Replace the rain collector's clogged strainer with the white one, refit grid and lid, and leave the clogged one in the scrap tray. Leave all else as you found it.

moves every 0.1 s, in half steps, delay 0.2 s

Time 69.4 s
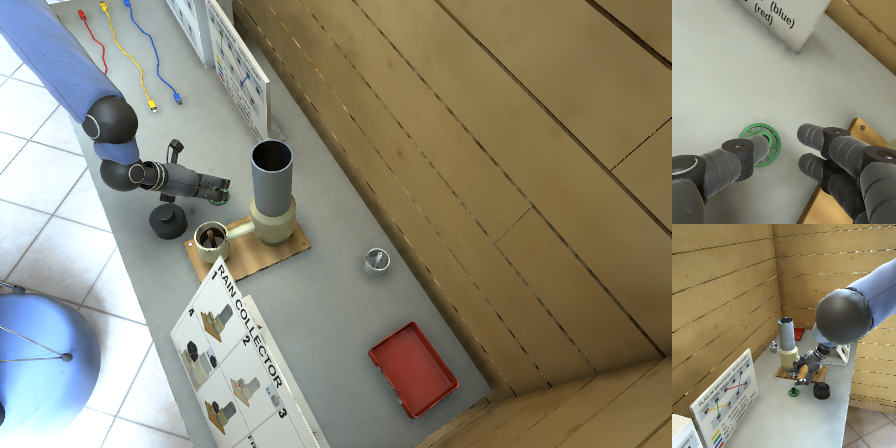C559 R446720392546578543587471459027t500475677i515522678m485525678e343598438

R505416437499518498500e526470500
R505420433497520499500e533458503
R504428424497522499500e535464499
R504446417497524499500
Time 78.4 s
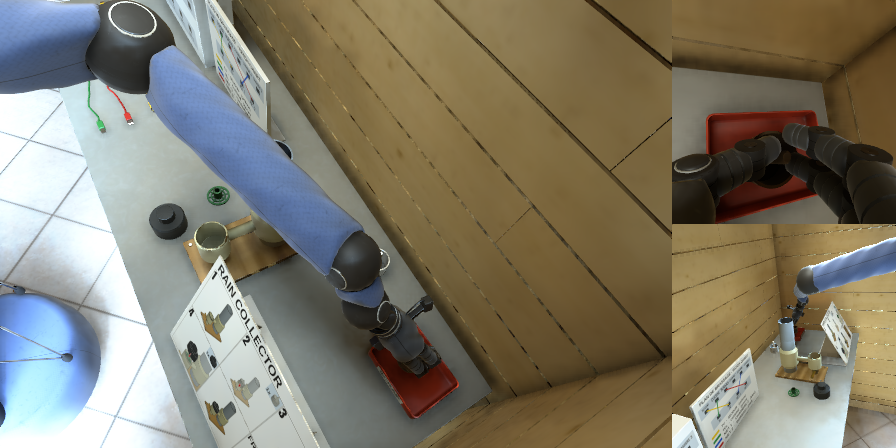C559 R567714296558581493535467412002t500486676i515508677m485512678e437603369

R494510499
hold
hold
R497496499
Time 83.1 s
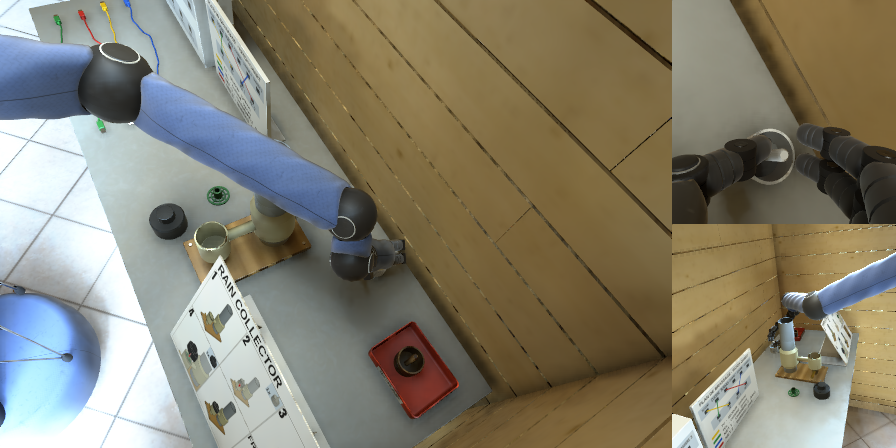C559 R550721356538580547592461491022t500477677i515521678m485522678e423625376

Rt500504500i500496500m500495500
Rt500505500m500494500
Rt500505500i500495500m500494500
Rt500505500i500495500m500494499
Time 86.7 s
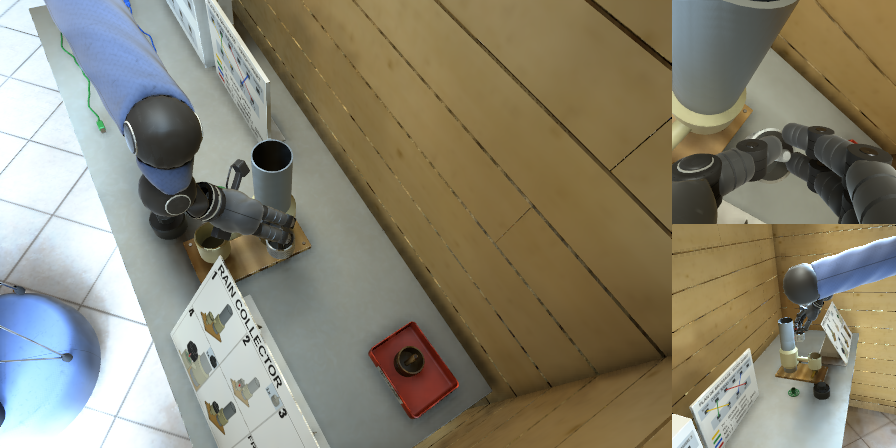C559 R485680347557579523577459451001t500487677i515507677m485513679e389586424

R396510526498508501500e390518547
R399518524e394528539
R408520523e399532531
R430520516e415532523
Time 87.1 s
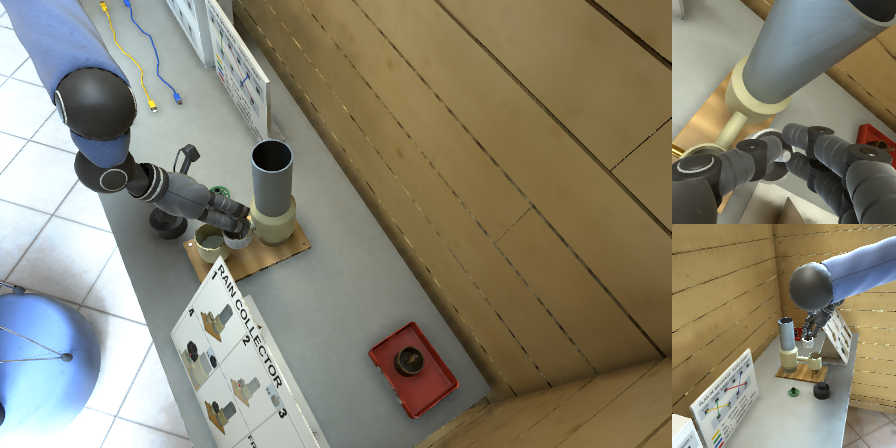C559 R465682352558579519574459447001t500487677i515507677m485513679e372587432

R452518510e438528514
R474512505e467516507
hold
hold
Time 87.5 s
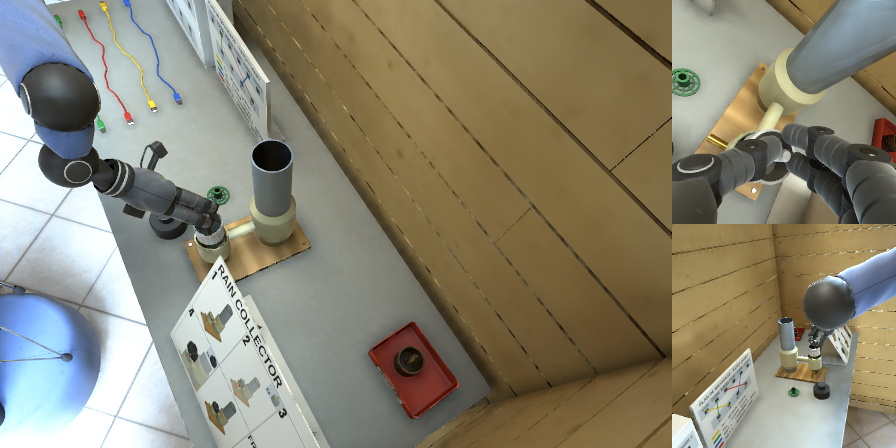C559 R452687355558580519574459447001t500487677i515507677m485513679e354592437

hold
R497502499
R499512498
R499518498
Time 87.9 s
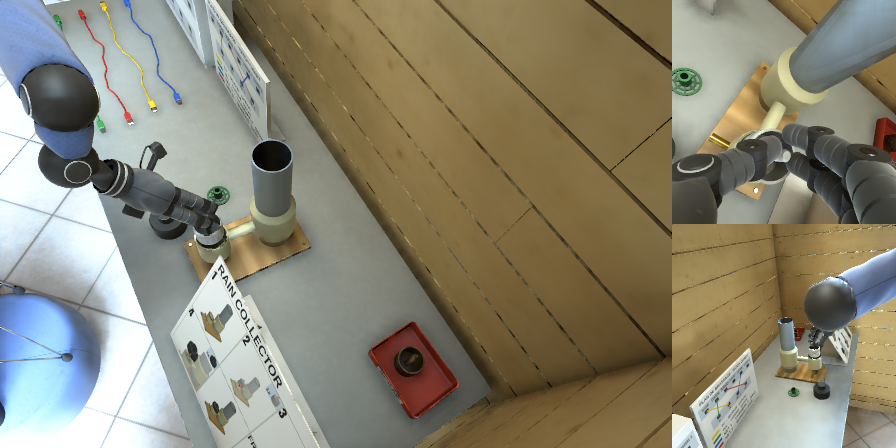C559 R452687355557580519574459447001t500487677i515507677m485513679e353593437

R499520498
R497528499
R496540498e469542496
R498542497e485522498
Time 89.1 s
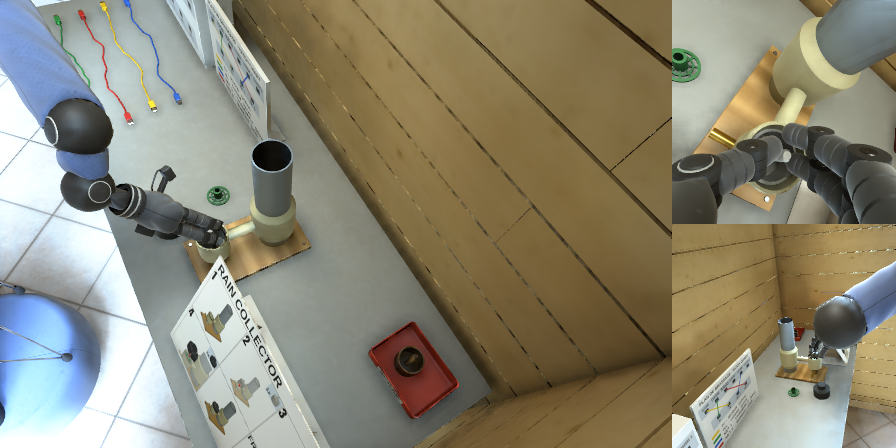C559 R452704355557580519575459448001t500487677i515507677m485513679e347603436

R497498499500496500500t500499500m500499500
R499498498500496500500t500498500i500502500m500501500
R499494498500494500500t500497500i500503500m500503500
R497480499t500496500i500505500m500504500
R497464502t500492500i500510501m500508500
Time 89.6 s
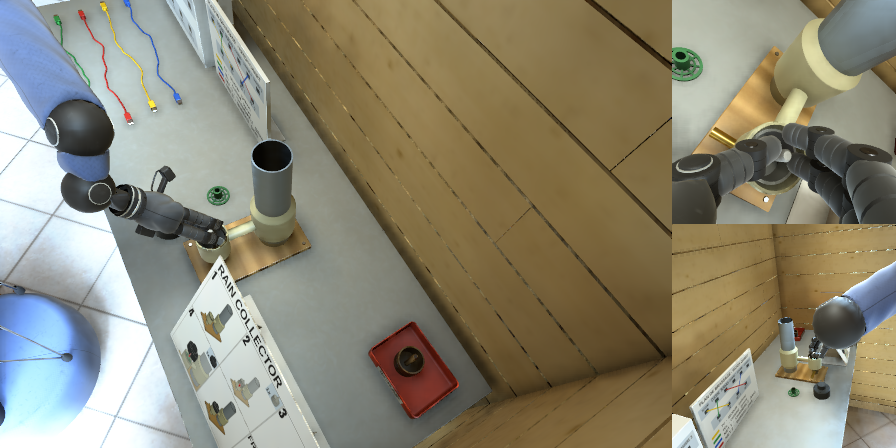C559 R452704355557580520576459450004t500485677i515508677m485514679e349604435

R493466526t500489500i500515501m500511499e484468515
R487480554e465442523
R482498576503498501500e476406525
R481512586506494501500i500503500m500501500e487412518
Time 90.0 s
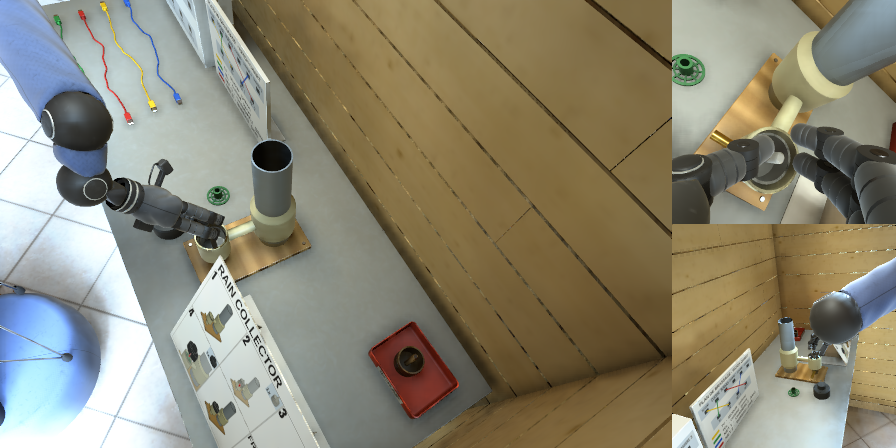C559 R452699357557580521577459451020t500477677i515518678m485522679e349600437

R481530586508488505500i500502500e493458507
R481544578512484507500e500504500
R484554575514482507500e512528492
R482558568514480507500e521538489
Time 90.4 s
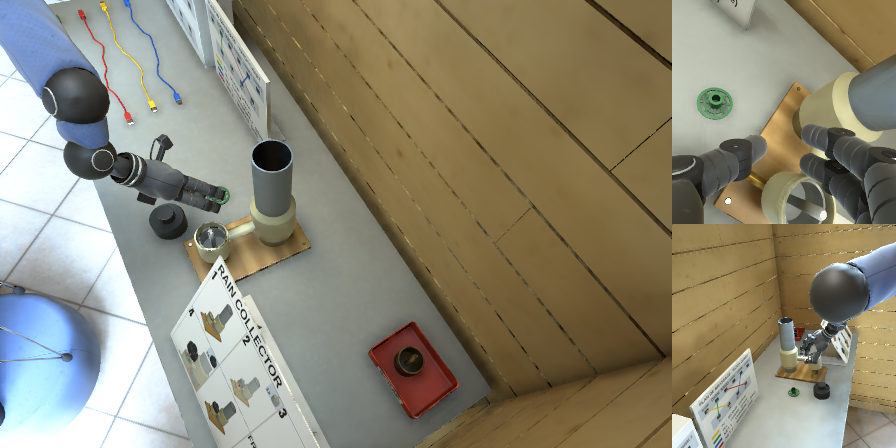C559 R448702375554580527580462453031t500473677i515525678m485526678e345584440

R481556567514482507500e520540487
R482548564514484507500e516536492
R486536549510488505500e513528491
R492524531507492503500
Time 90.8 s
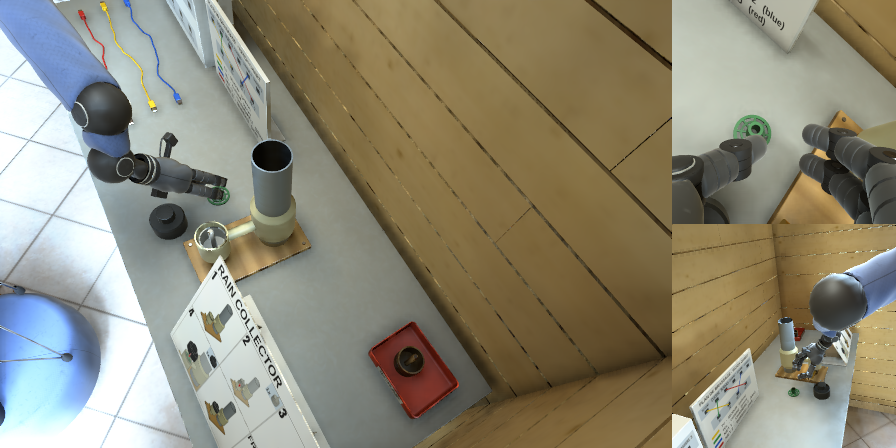C559 R445715392545579542587471461031t500473677i515526678m485526678e346591439

R494512516
hold
hold
hold
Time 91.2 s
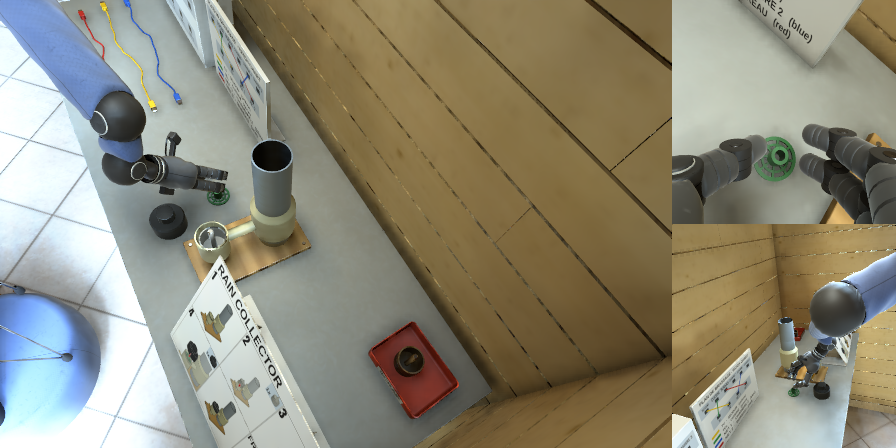C559 R443721400540578548590475465031t500473677i515526678m485526678e347594438

R506512498
R514528500
R513536501e522516490
R510536501e523510492
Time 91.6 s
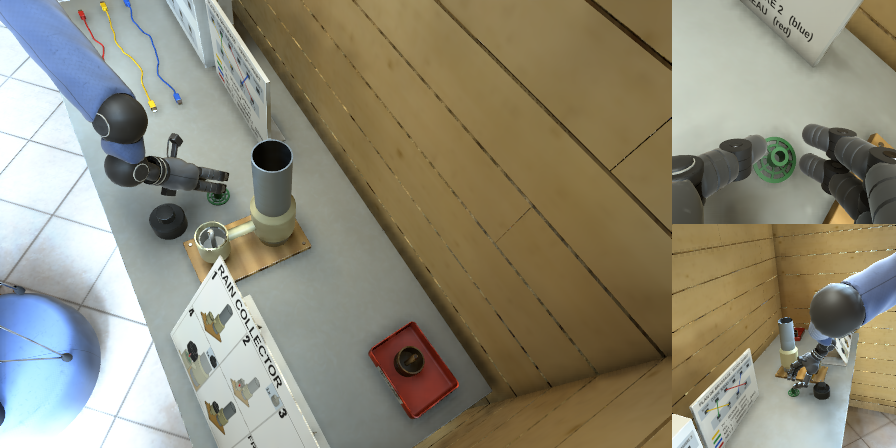C559 R445725400540578548590476465031t500473677i515526678m485526678e349597437

R503532498e517510494
R497526499e513508494
R497512499
hold
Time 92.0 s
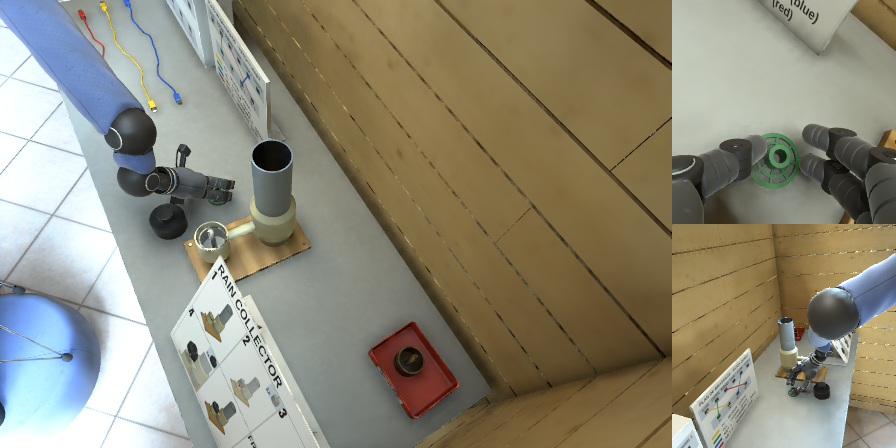C559 R446733400540578549590476465031t500473677i515526678m485526678e352599436

hold
Rt500505500i500496500m500495500
hold
Rt500505500i500496500m500495500
Rt500505500i500496500m500495500
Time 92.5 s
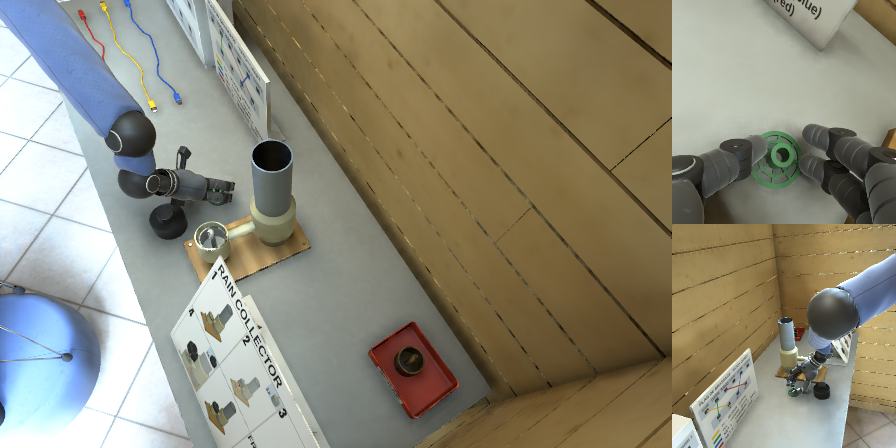C559 R446733400540578548590475465029t500474677i515525678m485525678e352599436

Rt500505500i500496500m500495500
Rt500505500i500496500m500495500
Rt500500499i500496501m500499500
Rt500499499i500496500
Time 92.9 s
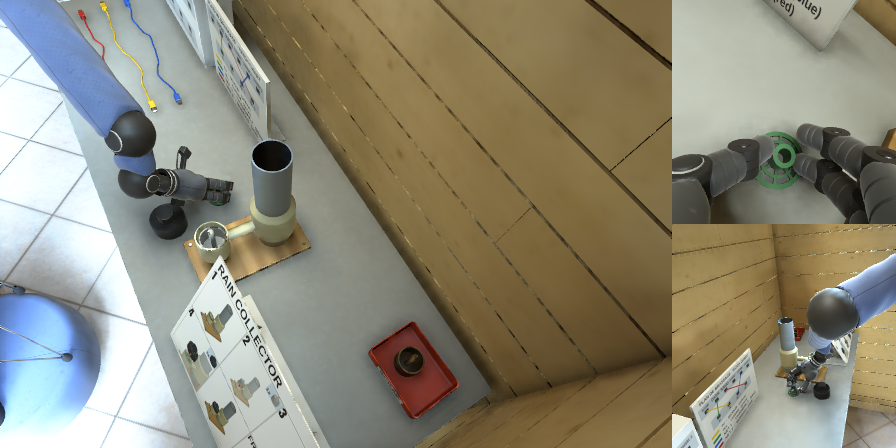C559 R446733400540578548590475465017t500480677i515520678m485519678e352599436

Ri500495500
Ri500494500
Ri500495500
Ri500494500
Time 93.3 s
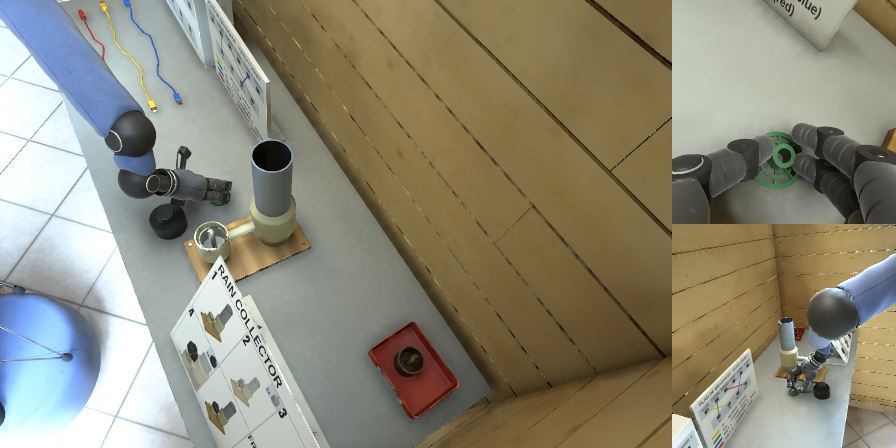C559 R446733400540578548590475465015t500479676i515515678m485519679e352599436

Ri500499499m500498499
Rt500503499i500498498m500496498
Rt500504499i500499499
R497488499
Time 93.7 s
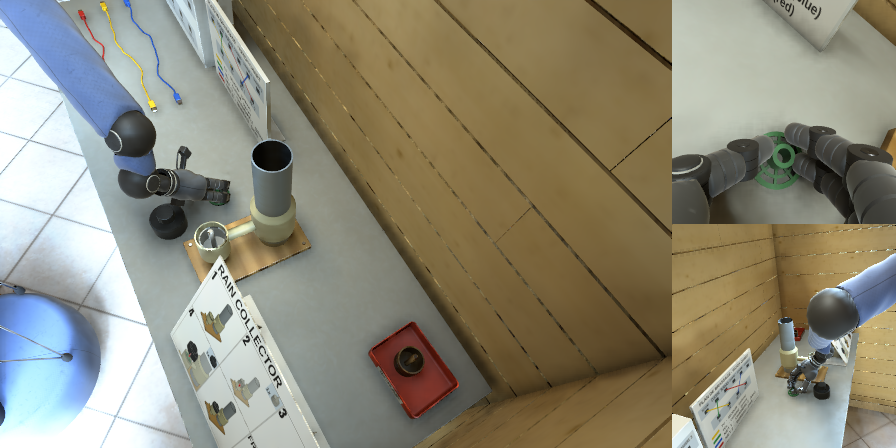C559 R446733400540578548590475465012t500479676i515509678m485518679e352599436

R497478499
R497476499m500496499
R496478498
hold
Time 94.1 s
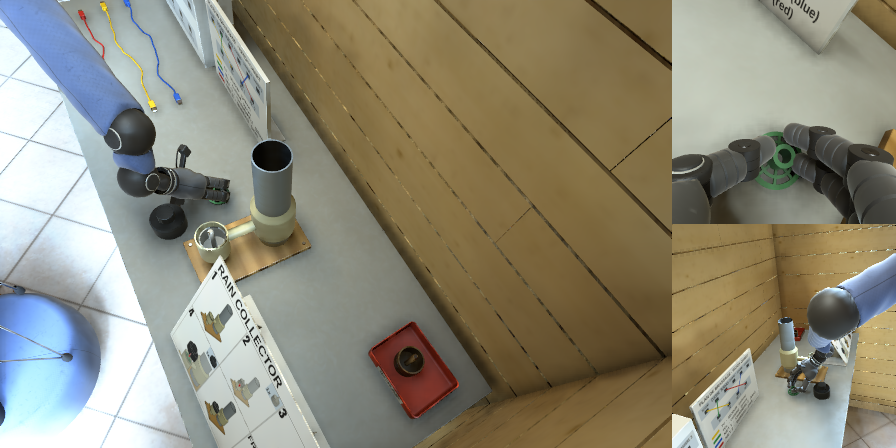C559 R446731400540578548590475465010t500481676i515509677m485518678e351598436

R500492500
hold
R497498499
R496496498
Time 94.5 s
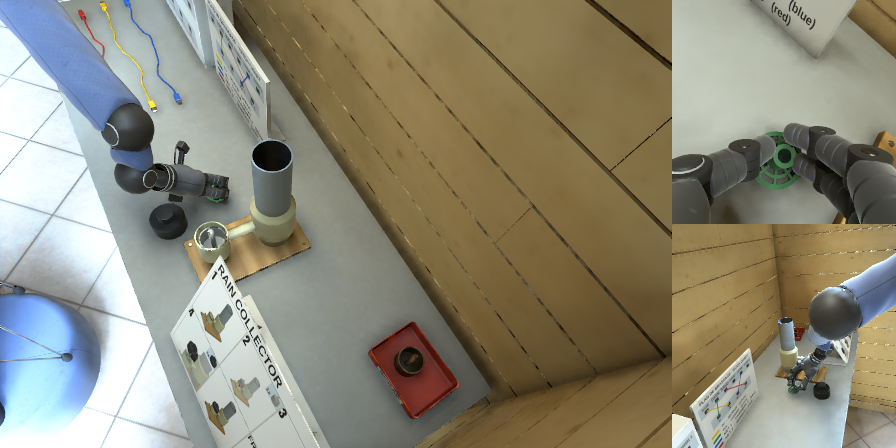C559 R446729400540578548590475465010t500481676i515509677m485518678e350598437

R497482488502506499500e509482504
R500464474499512498500e515460505
R502446456499520498500
R502432444499528498500
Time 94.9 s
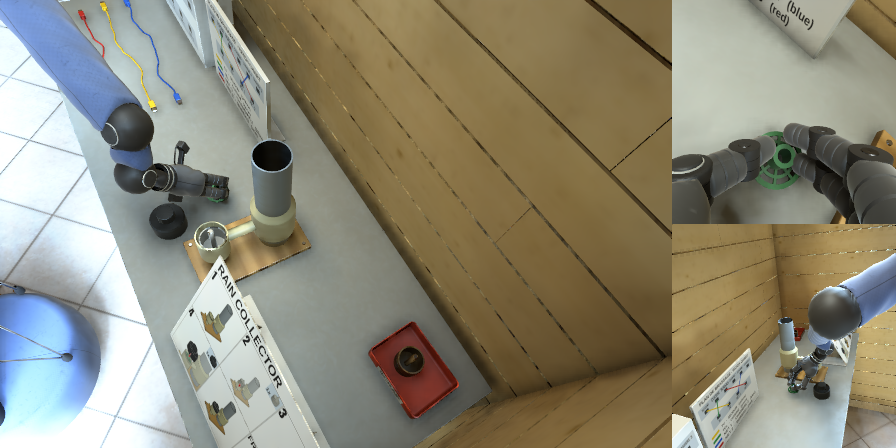C559 R446727399542577547589475462010t500481676i515509677m485518678e351594437

R503422438499530498500e508426512
R504416440497530499500e505424508
R504414440497530499500e500426507
R506414442499528498500e503430505
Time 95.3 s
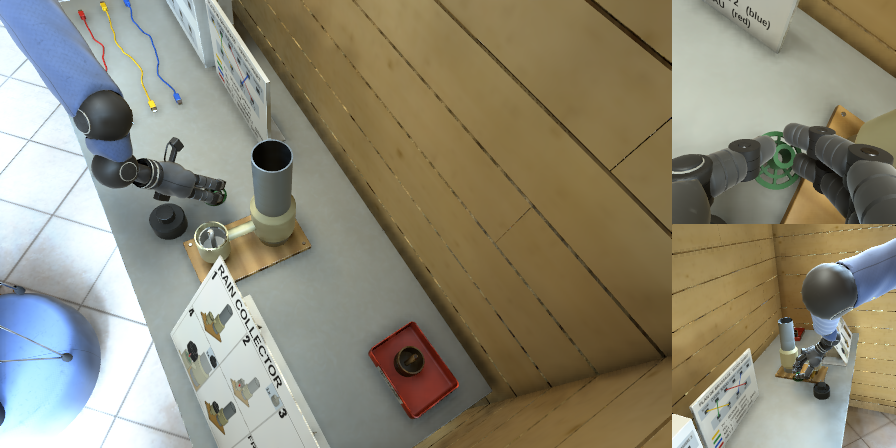C559 R447714388550577539581474448010t500481676i515509677m485518678e352583439

R507422434499526498500
R511434424497522499500
R513460416498518501500e557482485
R511486413500514500500e572504475
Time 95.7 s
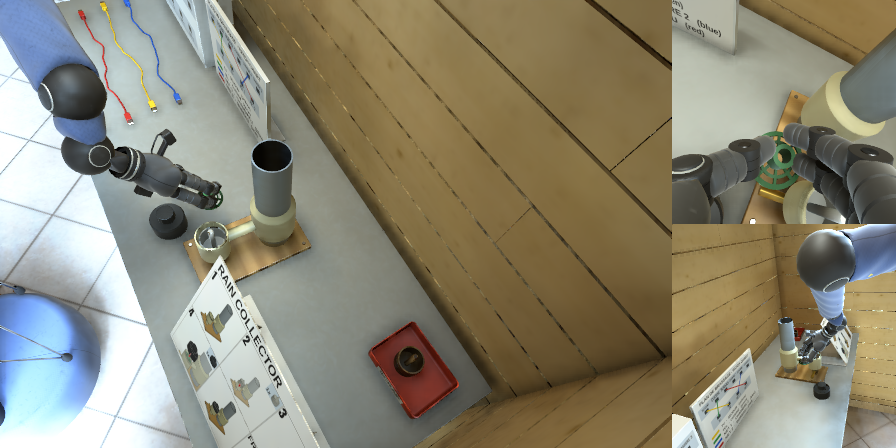C559 R449695372558577526567473431010t500481676i515509677m485518678e356566439

R510504430500508500500
R504512455499504498500
R500506481
hold
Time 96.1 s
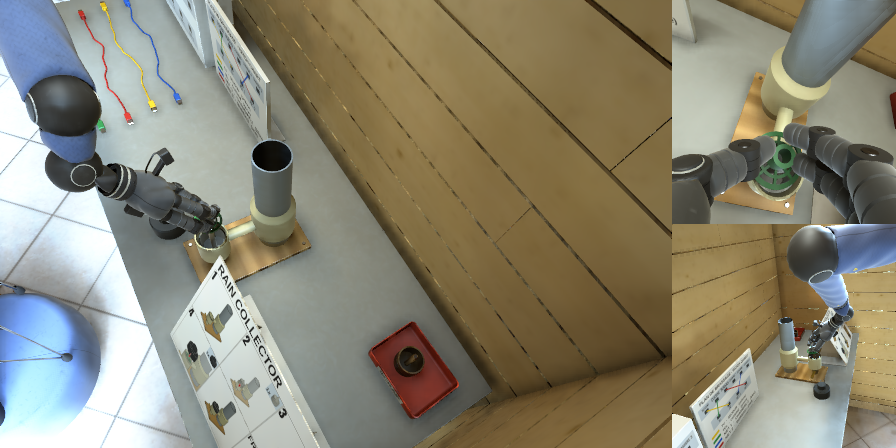C559 R452693357560578520561473425010t500481676i515509677m485518678e367567435

hold
hold
R498498497
hold
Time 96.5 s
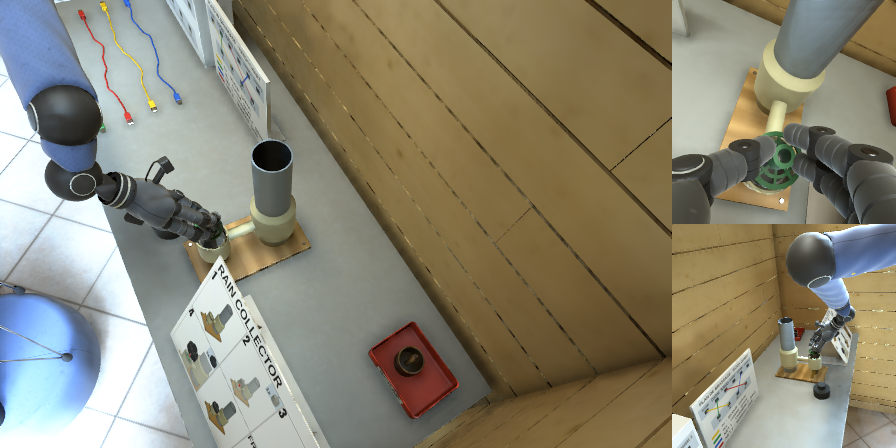C559 R452694355560577520560472425010t500481676i515509677m485518678e368570435

R498498497
R498498497
hold
hold
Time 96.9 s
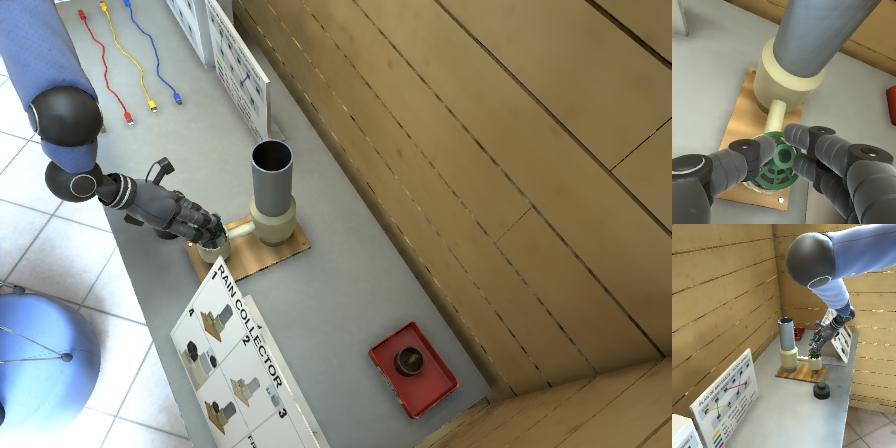C559 R452694355560577520560472425010t500481676i515509677m485518678e368570435

R498504501
R499512503
R498516501
R497518499e499516498
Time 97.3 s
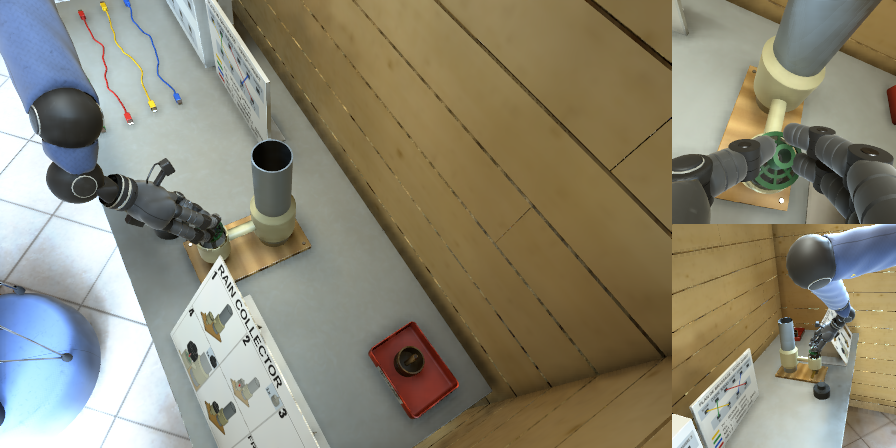C559 R453695355560577520560472425010t500481676i515509677m485518678e368571435

R497524499500500500500
R499530498
R499526498
R497518499
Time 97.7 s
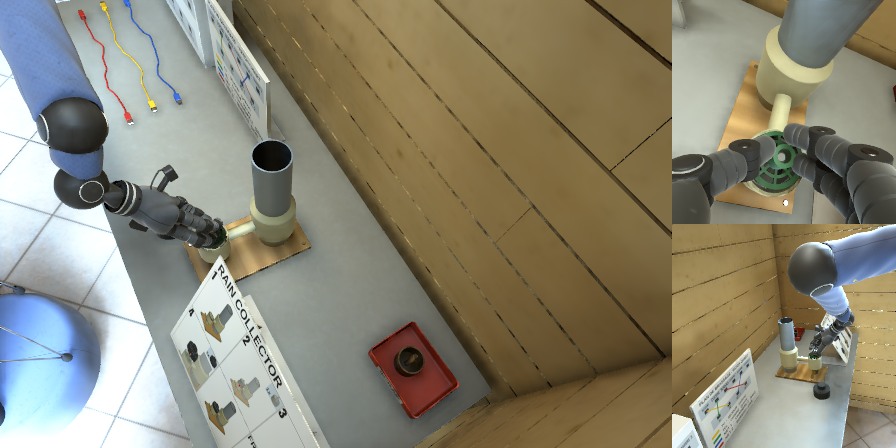C559 R453701355560578520560472425010t500481676i515509677m485518678e367575435

R496508500
hold
R496498498
hold
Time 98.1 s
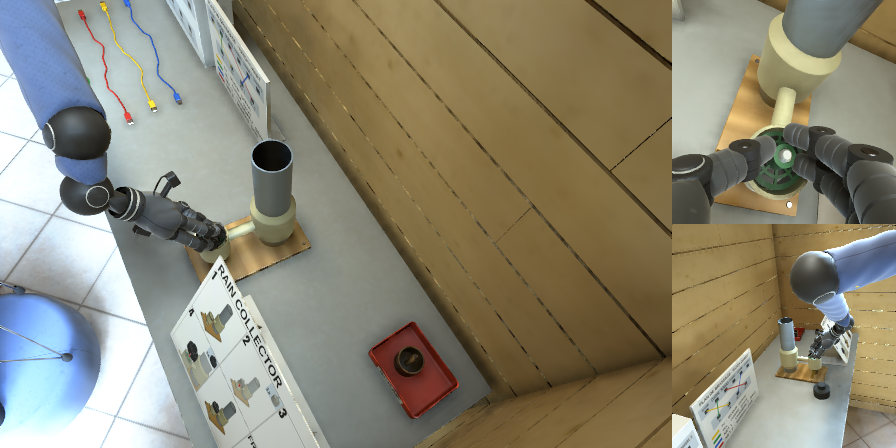C559 R453705355560577520560472425010t500481676i515509677m485518678e366579435

Rm500497499
R499498498500498500500t500501500m500499500
R499498498500496500500t500499500i500501500m500501500
R499498498500494500500t500498500i500503500m500502500
R497494499500494500500t500496500i500504500m500503500
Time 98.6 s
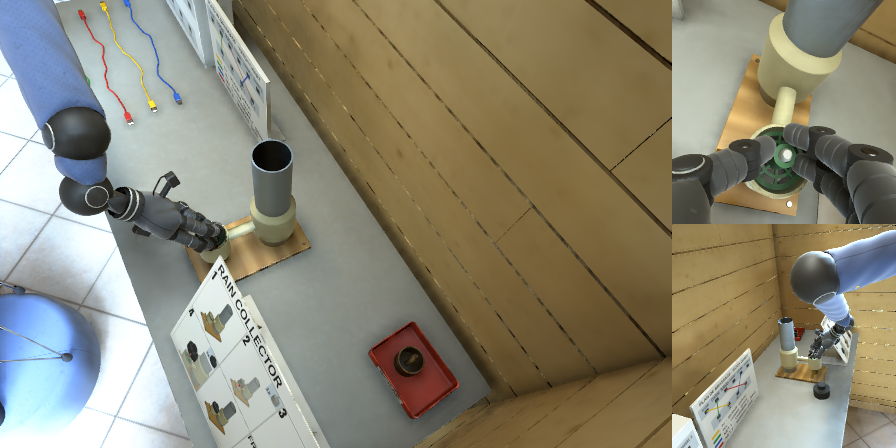C559 R453705355560577520561472426010t500481676i515509677m485518678e366580435

R497476499t500495500i500505500m500504500e514488496
R496458500500498500500t500488500i500518501m500511500e516470495
R488458503494490506500t500486501i500522501m500514500
R480466506489482512500
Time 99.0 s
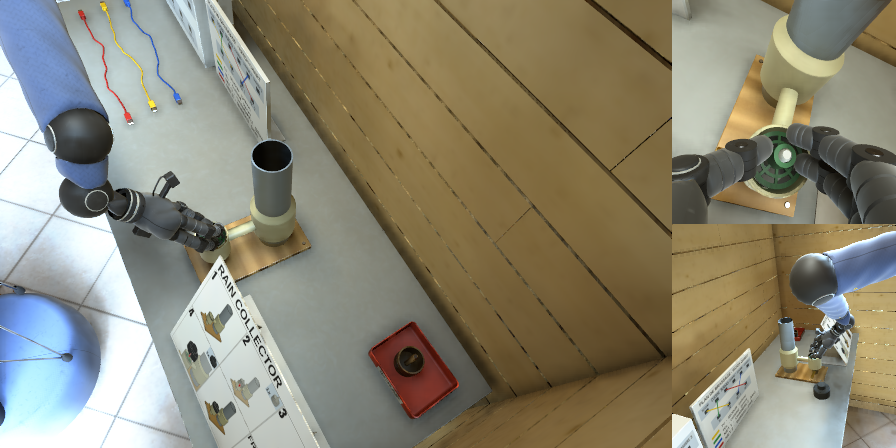C559 R453702355559578522563472428020t500476676i515513677m485522678e368578435

R472472516486476519500t500495500i500510500
R465476523485472521500
R457480525485472521500
R452484526482472521500e489456505
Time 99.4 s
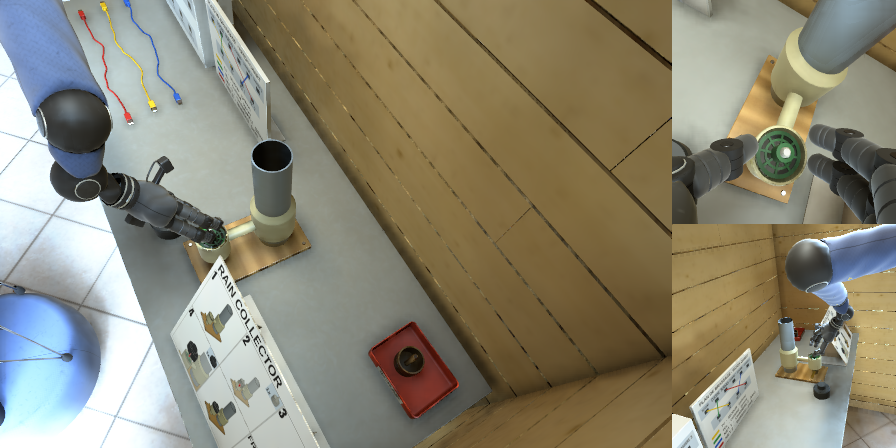C559 R449696357551583522573472437048t500464677i515533678m485535678e372572434

R448490531482472521500e476462511
R446500534482472521500e464476514
R444514538482472521500e451492517
R447528539482474521500
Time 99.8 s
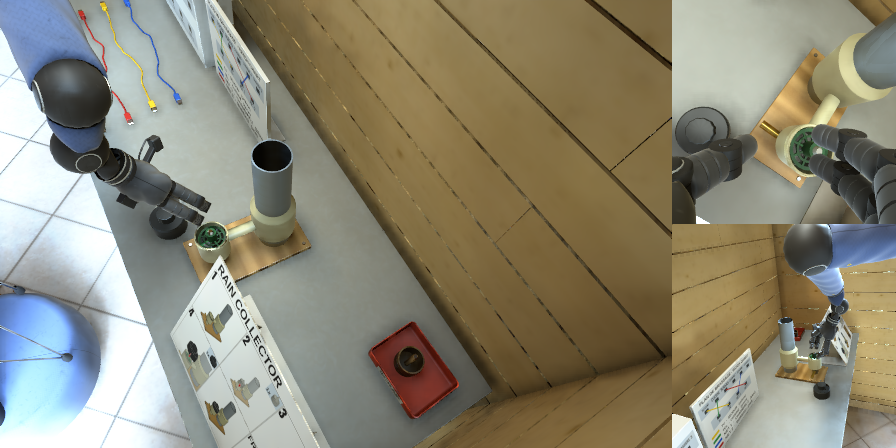C559 R439693363534592519587477457049t500464676i515535678m485535678e369562435

R453544537482474521500
R457560532481474519500
R465562527483474518500
R468560520485476517500e480540506
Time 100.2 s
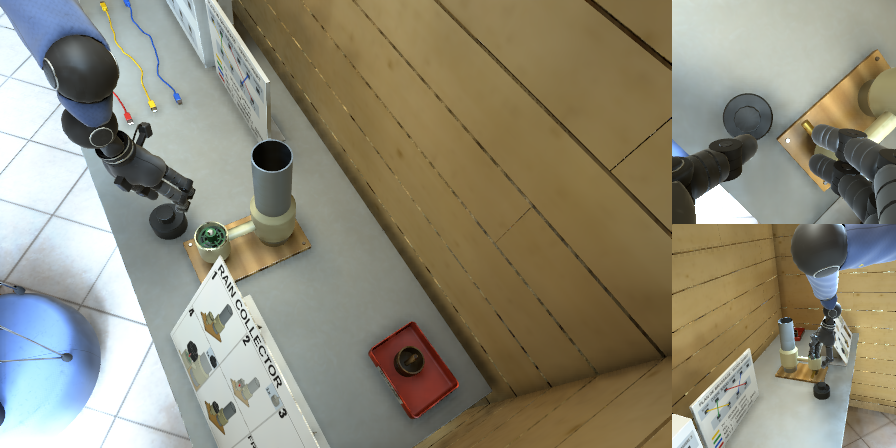C559 R427700371516598512597487479049t500464676i515535678m485535678e358563439

R475546513488480515500e493534500
R484528508492486510500e494524502
R492512503496494505500
hold
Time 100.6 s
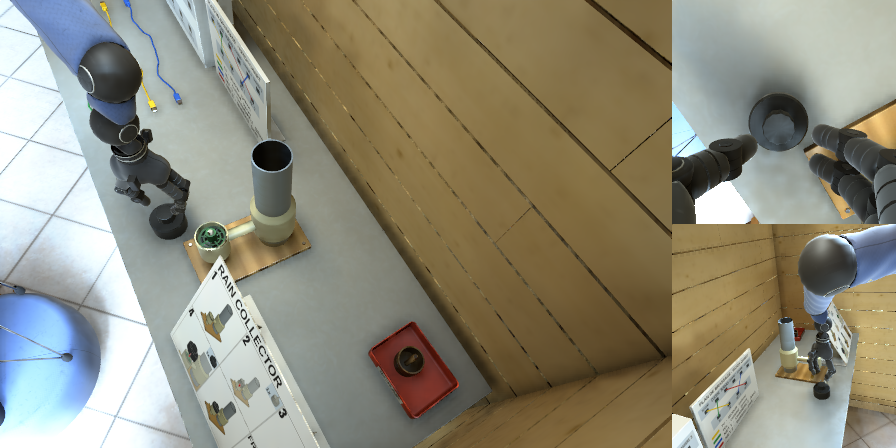C559 R421713375502600502600498497049t500464676i515535678m485535678e352572440

hold
hold
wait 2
R497496502
hold
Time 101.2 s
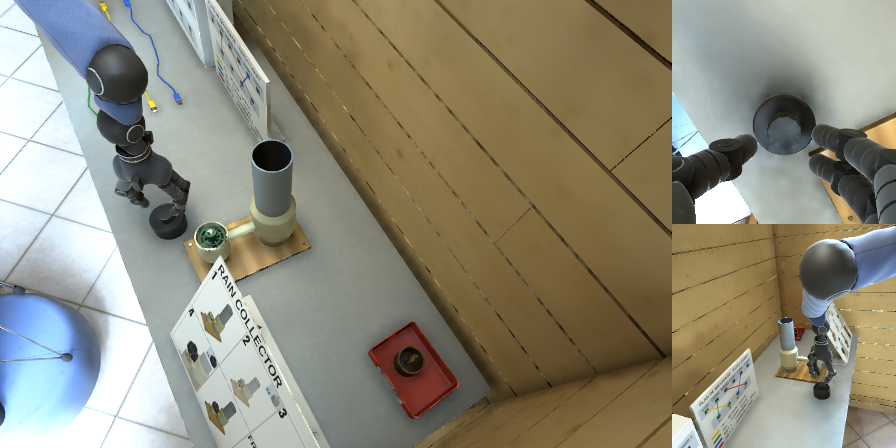C559 R420715376500600500600500500049t500464676i515535678m485535678e352574440

hold
hold
R499512498
R499526498
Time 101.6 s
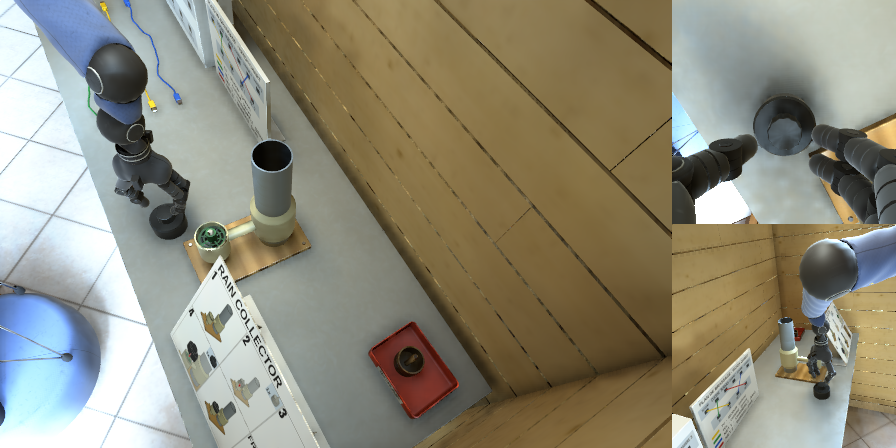C559 R420715376500600500600500500049t500464676i515535678m485535678e351573440

R499534498
R499534498
R497530499
R497524499
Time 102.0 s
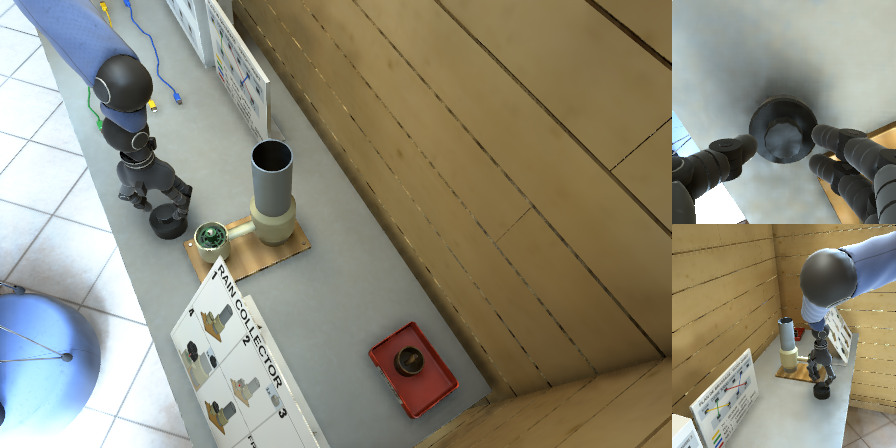C559 R420721376500600500600500500049t500464676i515535678m485535678e352578440

R497512499
hold
hold
Rt500504500i500496500m500495500
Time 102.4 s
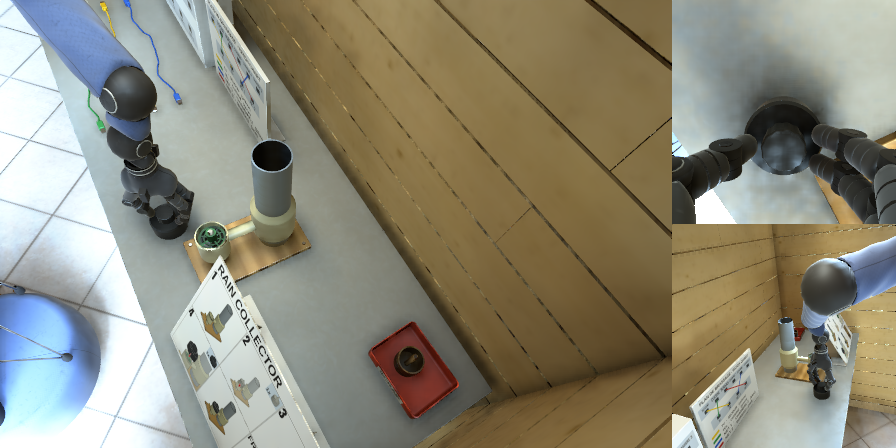C559 R420726376500600500600500500049t500464676i515535678m485535678e352583439

Rt500512500i500488500m500487500
Ri500488500
Rt500507498i500495499m500494498
Rt500516494i500488496m500488495
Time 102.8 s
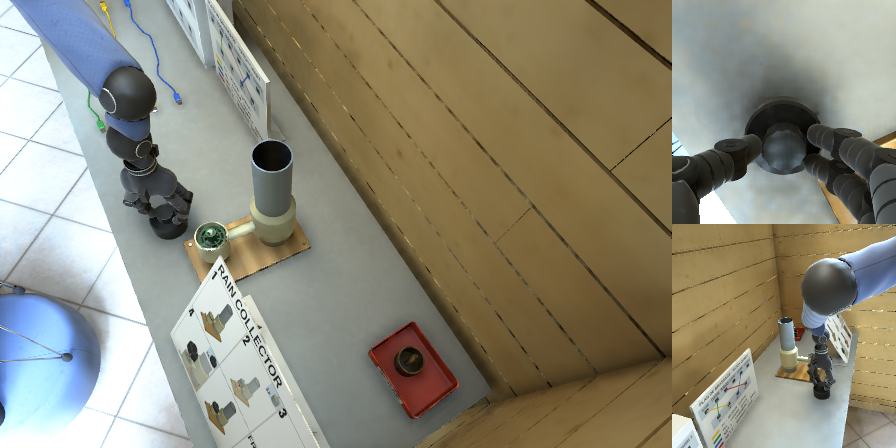C559 R420726376500600500600500500034t500471677i515528679m485527679e352583439

R497498499t500525490i500481493m500481493
R497496499t500526489i500480493m500480493
R497488499t500526489i500479493m500479493
R499478498t500528488i500477492m500477492e506484501
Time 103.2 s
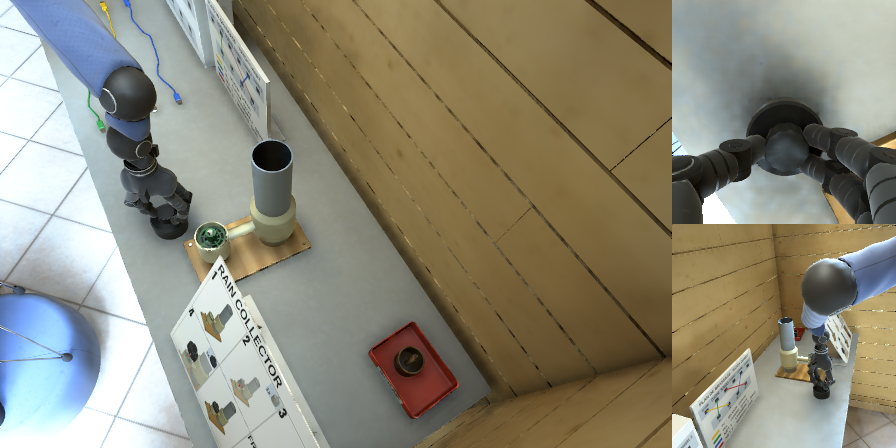C559 R420726376500600500600500500031t500473676i515527678m485526678e352583439

R499476498e504482502
R497478499e503488501
R497484499e501492502
Re503498501
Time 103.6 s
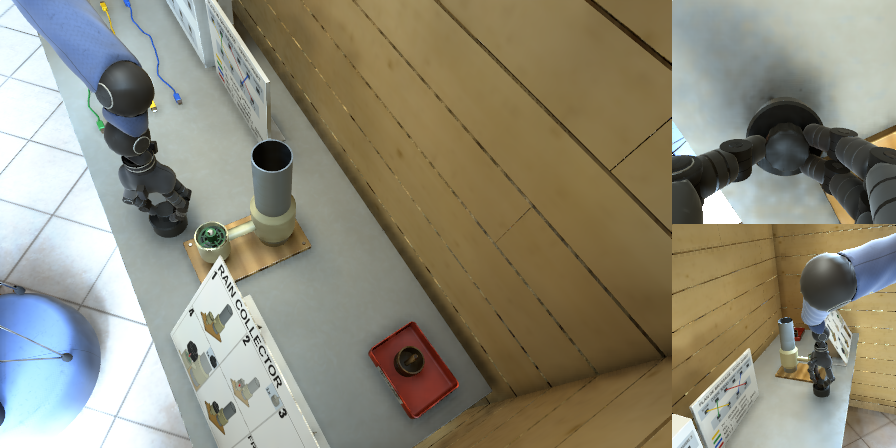C559 R420723376500600500600500500030t500474676i515527678m485526678e352580439

hold
hold
R504478495500498500500
R511454491
R523430480500498500500e527458497
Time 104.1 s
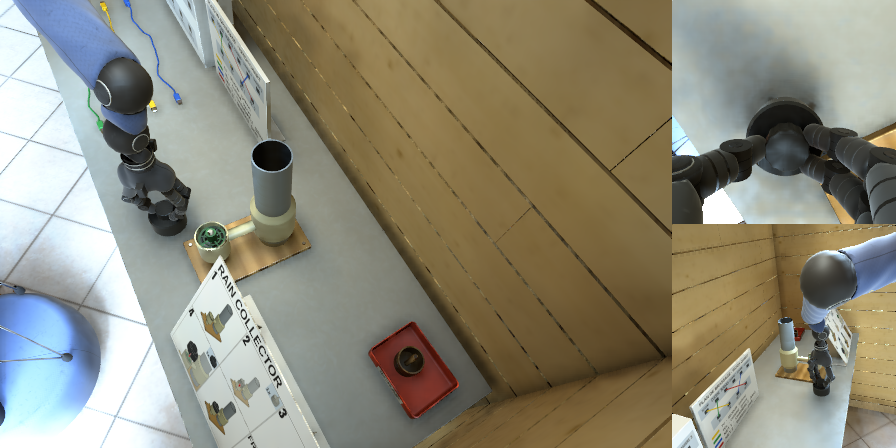C559 R420721376500600500600500500030t500474676i515527678m485526678e352579440

R533416474500498500500e541444493
R537406469500498500500e544440491
R537404469500498500500e544438486
R541406464498498501500e549436483
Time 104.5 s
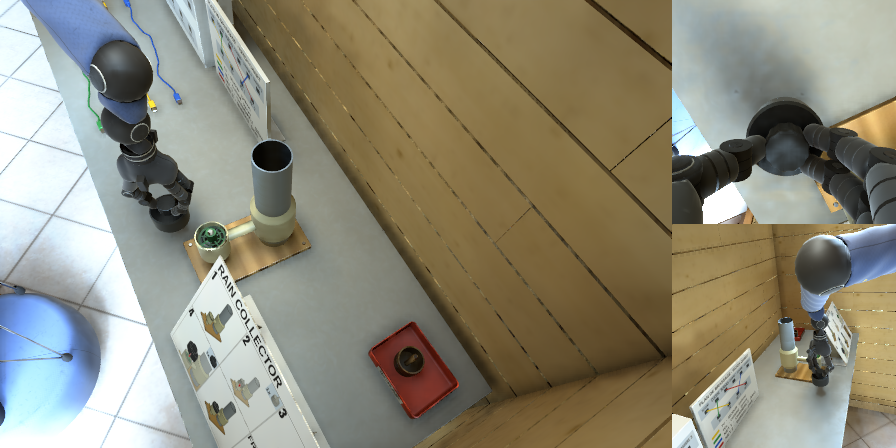C559 R425708372501600500600499502030t500474676i515527678m485526678e357570439

R549416462498496501500
R565436454
R576462449500496500500
R575492450500494500500e587506461
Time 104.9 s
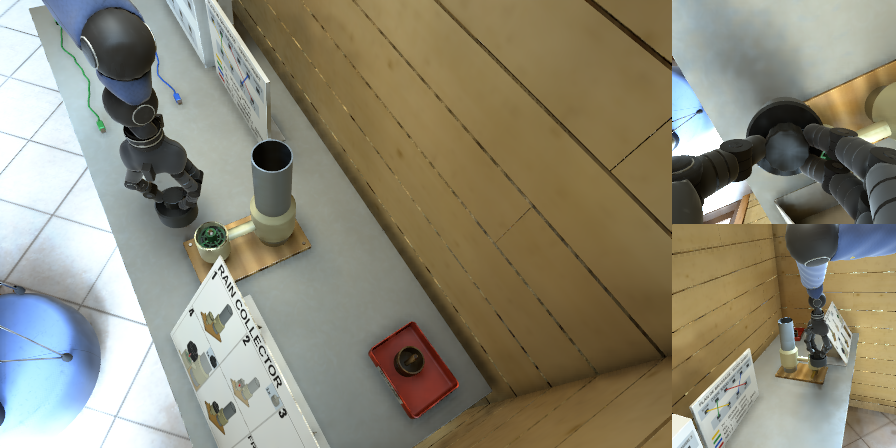C559 R437687364501600500600499504030t500474676i515527678m485526678e371555434

R559516462
R532530480500498500500
R506530494
R494516499
